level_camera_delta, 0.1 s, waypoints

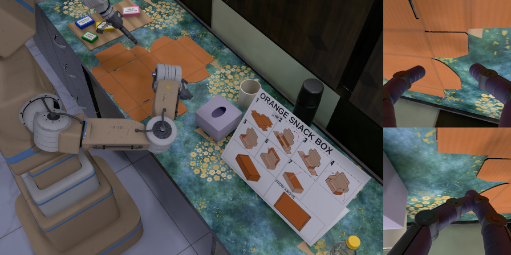R -4 1142 1003, 38 81 44, -66 -9 74, 0, tips 0 24 137, 0 31 156. L -257 1136 1324, 51 86 0, -48 29 83, 53, tips 0 35 146, 0 -34 146. Base. Camera 2006, 0 80 60, 100 0 0

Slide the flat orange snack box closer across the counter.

R500511501500500500500t500509492i500487500 L500510500501501501501t500500500i500500500 B500499500
